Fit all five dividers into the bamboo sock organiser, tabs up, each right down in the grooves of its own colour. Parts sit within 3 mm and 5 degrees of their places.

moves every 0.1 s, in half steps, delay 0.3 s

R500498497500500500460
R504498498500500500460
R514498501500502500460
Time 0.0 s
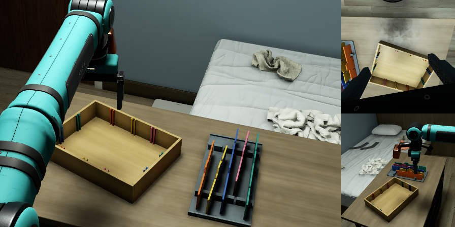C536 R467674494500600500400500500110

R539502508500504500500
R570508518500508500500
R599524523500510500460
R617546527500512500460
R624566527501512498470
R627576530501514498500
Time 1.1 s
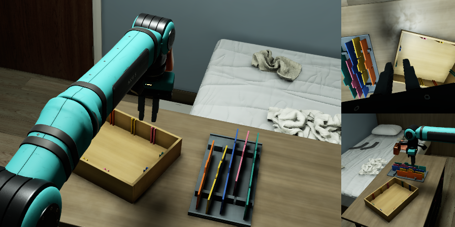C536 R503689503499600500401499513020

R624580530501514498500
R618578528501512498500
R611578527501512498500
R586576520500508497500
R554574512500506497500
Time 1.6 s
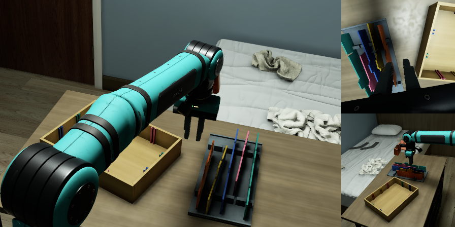C536 R530706510499600500403499522020

R523558506
R507538501
R500518497
hold
R498500499
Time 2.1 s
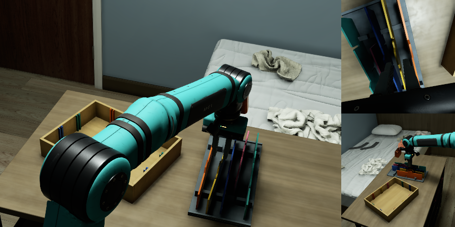C536 R551726515500600500405500530020

R498498499
hold
hold
hold
hold
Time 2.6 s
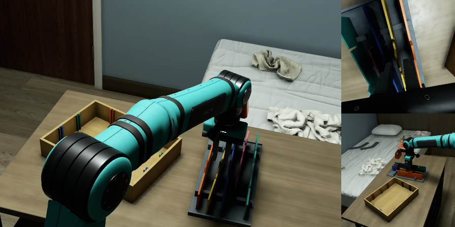C536 R551729515500600500405500530020

R497494498
hold
R497494498
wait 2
R498512499
R498530499
R499548502
R499554502
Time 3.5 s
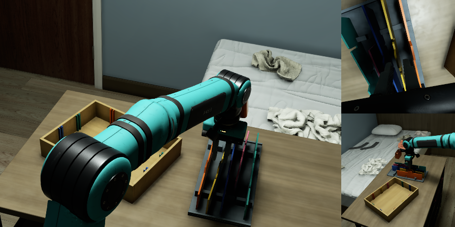C536 R551728515500600500405500530020

R498548499
R497534498
R497516498
R498504499
hold
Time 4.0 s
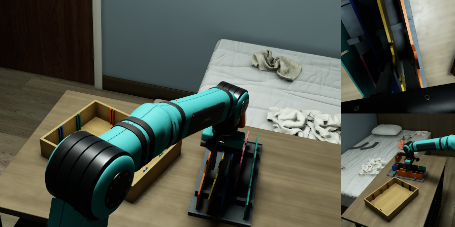C536 R551739515500600500405500530020

hold
hold
R498496499500500500480
hold
hold
hold
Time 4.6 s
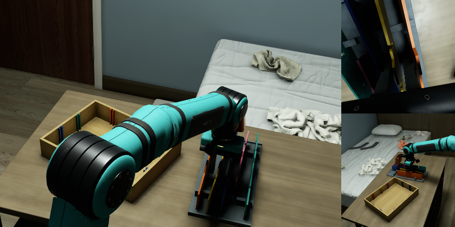C536 R551741515500600500405500530020

hold
hold
hold
hold
hold
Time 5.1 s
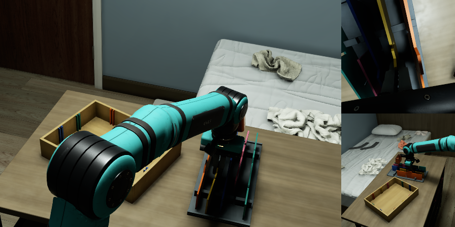C536 R551741515500600500405500530004

hold
R498480499
R498458499
R498424499
R497400498
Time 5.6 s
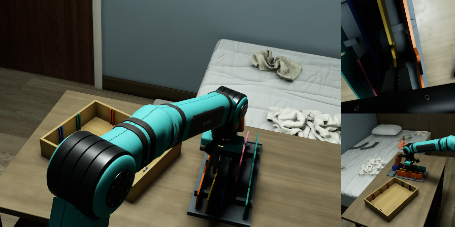C536 R551741515500600500405500530004

R494392498500496500500
R486402502500488500500
R463434511500464500500
R438468520500438500500
R412490527500412500500
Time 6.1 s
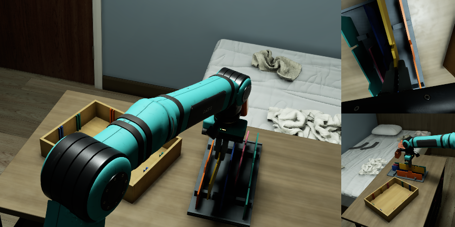C536 R551725515500600500404500529004

R398496532500398500500
R390496532499390502500
R390496532500390503500
R391496534500390503500
R391498534502390501500
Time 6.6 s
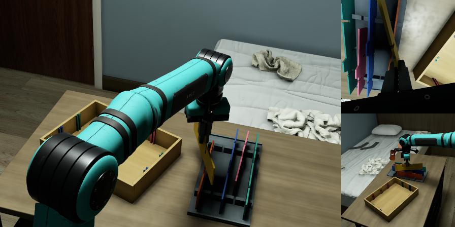C536 R536717520501600500403501476004

R390498535500388500500
R390498535500388500500
R390496535499388502500
R390498535499390502500
R390498535499390502500
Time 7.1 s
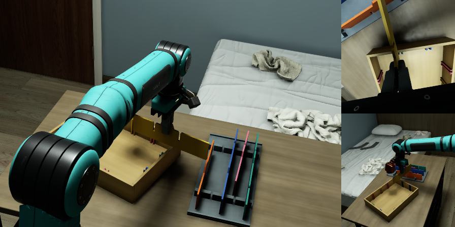C536 R511716529501600500460501409004

R391498534500390500500
R398498532500396500500
R409500527502408501500
R435512520499436502500
R461524510499462502500
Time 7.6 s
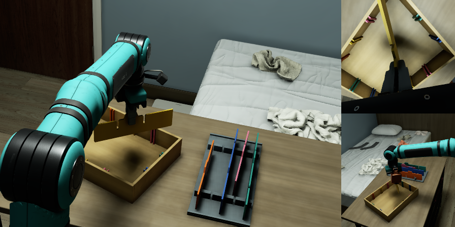C536 R485716537501600500548500412004

R485526503500484500500
R496520499502494501500
R500508497
hold
hold
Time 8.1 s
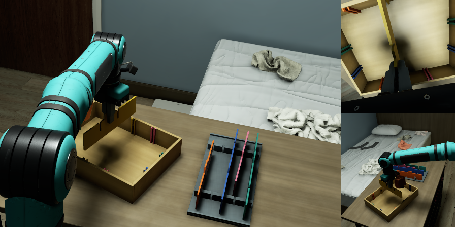C536 R471720542500600500584500445004

hold
R498508496
R498518493
R499522494
R500518497
R500518497
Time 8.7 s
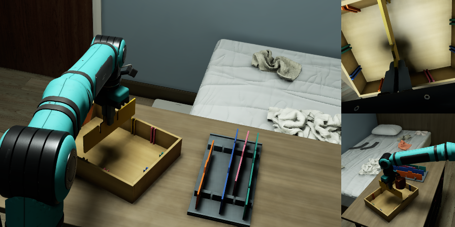C536 R471722542500600500584500446004

R498520499
R498528499
R498536499
R500544497
R500546497
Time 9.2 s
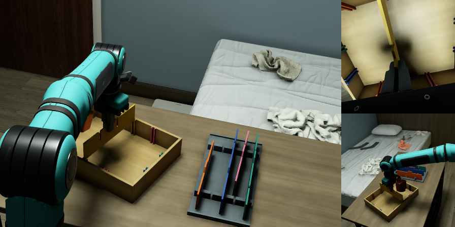C536 R471727541500600500584500446004

R498542499
R498536499
R498524499
R501514498
R501504498
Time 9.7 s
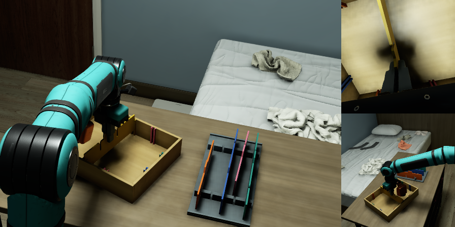C536 R471738541500600500584500446004

R500502497
hold
hold
R498500499500500500516
R498498499
hold
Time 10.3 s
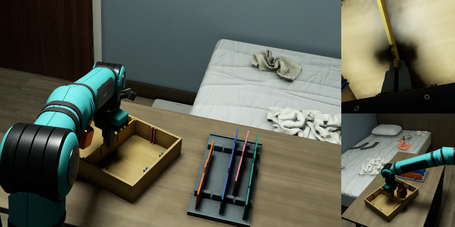C536 R471742541500600500584500446004

hold
R500496497
hold
hold
hold
hold
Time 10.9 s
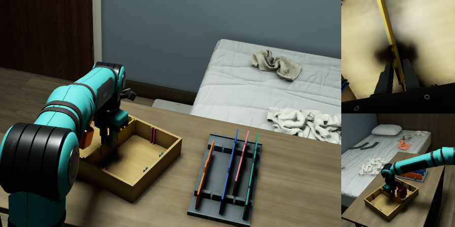C536 R471742541500600500584500446020

R500482497
R500462497
R501430498
R506412499500504500500
R525420494500520500500
R550446491500540500500
R587472487500566500500
R615488484500586500500
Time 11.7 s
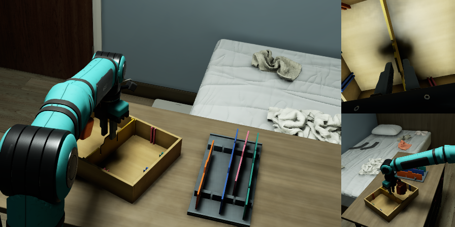C536 R472731541500600500584500445020

R632496482500598500500
R636498480500602500500
R637498482498604499500
R639498480500604497500
R637498482500604497500
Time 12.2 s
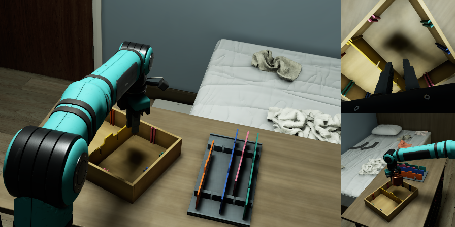C536 R492724539499600500543501410020

R636496480501604498500
R636498480501602498500
R636498480501602498500
R636498480500602497500
R635498482498604499500
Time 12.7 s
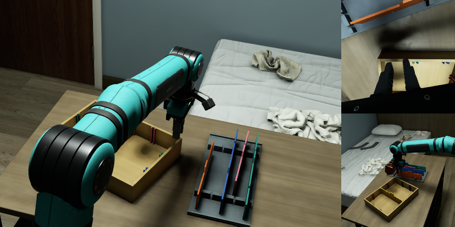C536 R525724534499600500460500408020

R635498482498604499500
R633498481501602498500
R619498482500590497500
R598500486500574497500
R563510491500548497500
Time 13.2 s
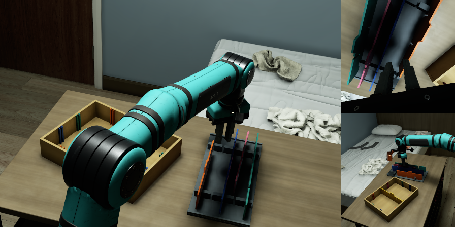C536 R557724530499600500405499470020

R532518495501526498500
R510520497
R500514500
R498506499
R498500499
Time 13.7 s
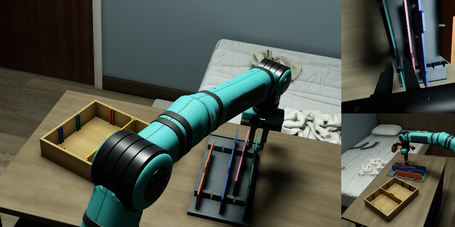C536 R578726527499600500403499524020

hold
hold
hold
R496512499
R496528499
R497546500
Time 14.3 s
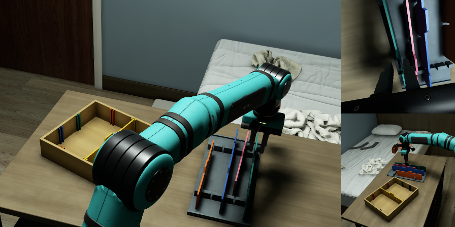C536 R578729527500600500403499524020

R497552500
R498544499
R497530498
R497514498
hold
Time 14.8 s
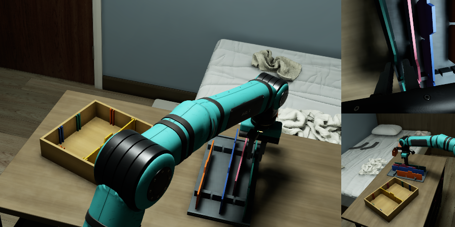C536 R578738528499600500403499524020

hold
hold
R500496497500500500480
hold
hold
